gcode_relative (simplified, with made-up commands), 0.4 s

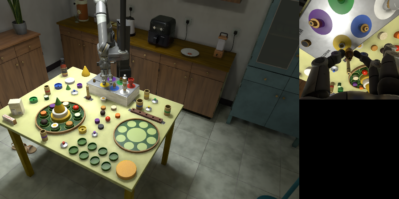R 151 426 1047, 1 5 -100, -6 100 5, 22, tips 0 -23 176, 30 108 170, 0 22 178, -30 96 176. Base. Camera 342 2164 2133, -27 -75 -60, -96 28 8

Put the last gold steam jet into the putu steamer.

G91 G1 X2.5 Y-24.0 Z-16.2 A0.0 B0.0 C0.0 S7.1
M100 (middle) 0.0 0.7 1.2
